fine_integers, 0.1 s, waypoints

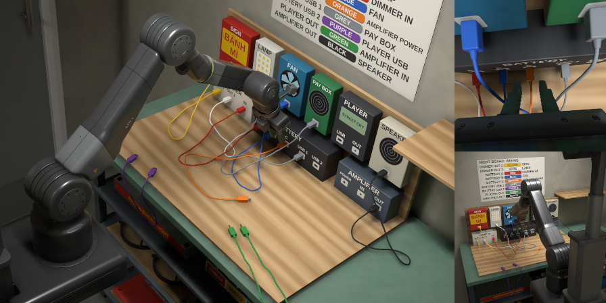R 770 -11 102, 41 1 -91, 2 -100 0, 28. Base. Camera -457 -1138 1357, 53 58 -63, 77 -63 7
77020,-1070,10235,-30656,-217,-6532,2793,0,0,0

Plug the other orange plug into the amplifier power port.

75596,-1222,12887,-30667,-204,-6533,2793,-12,1,1
